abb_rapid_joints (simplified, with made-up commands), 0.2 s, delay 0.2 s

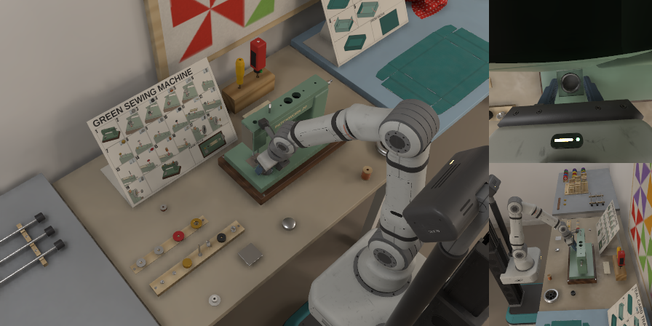R joints -9 6 131 -9 23 17, 498 52 857, 37 -1 -93, -1 -100 0, 51. Torso joints 342. Base. Camera -146 721 2079, 45 -41 -79, -67 -75 0
MoveAbsJ [-8.6,5.8,130.5,-9.4,22.8,17.3], v10, fine, tool0;
g_MoveTo 50.6;
Set_torso [341.9];
Set_base [0.0,0.0,0.0];

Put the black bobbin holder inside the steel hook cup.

MoveAbsJ [-8.6,4.2,130.3,-8.8,24.7,16.6], v40, fine, tool0;
